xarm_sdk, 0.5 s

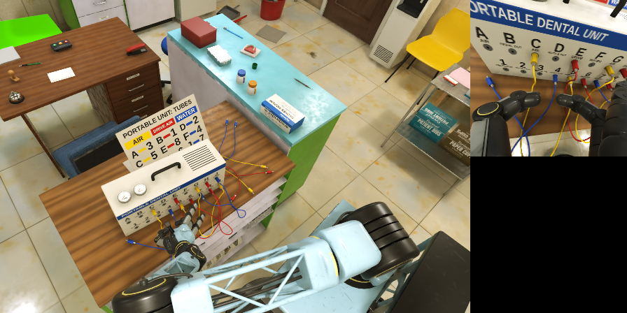R 608 198 114, 75 -26 -61, -20 -97 16, 25, tips 0 -25 158, 30 123 159, 0 23 160, -30 126 156. Base. Camera 147 449 1303, 36 -47 -80, -70 -71 9
arm.set_servo_cartesian([607.9, 197.6, 114.5, 164.9, -51.1, 0.1])
arm.set_gripper_position(138)
arm.move_thumb(0.0, -25.1, 157.7)
arm.move_index(30.3, 122.6, 158.9)
arm.move_middle(0.0, 22.9, 160.0)
arm.move_ring(-30.3, 125.8, 156.0)
base.move(0.0, 0.0, 0.0)

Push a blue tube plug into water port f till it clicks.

arm.set_servo_cartesian([646.2, 297.9, 132.7, 164.9, -51.3, 0.7])
arm.move_thumb(0.0, -25.3, 158.2)
arm.move_index(30.3, 126.6, 154.8)
arm.move_middle(0.0, 22.6, 160.1)
arm.move_ring(-30.3, 124.9, 156.9)
